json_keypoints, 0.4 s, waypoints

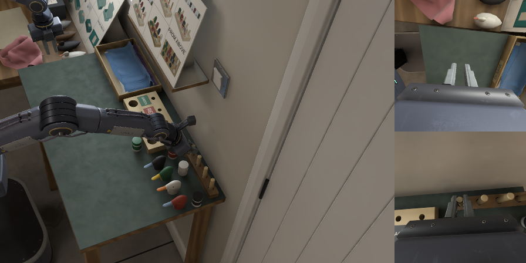R 729 -402 57, 64 -7 -77, -10 -99 0, 13. L 458 180 131, 9 -1 -100, 99 -9 9, 18. Base. Camera 93 -1202 1362, 40 50 -76, 85 -52 11
{"right": {"points": [652.3, -393.7, 148.9, 730.5, -385.5, 56.9, 727.2, -417.8, 56.9]}, "left": {"points": [447.8, 181.4, 250.0, 477.2, 178.6, 132.2, 439.6, 182.2, 128.8]}, "base": [0.0, 0.0, 0.000]}

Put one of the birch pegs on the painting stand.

{"right": {"points": [652.1, -393.7, 154.9, 729.9, -391.6, 62.9, 727.8, -411.7, 63.0]}, "base": [0.0, 0.1, 0.000]}
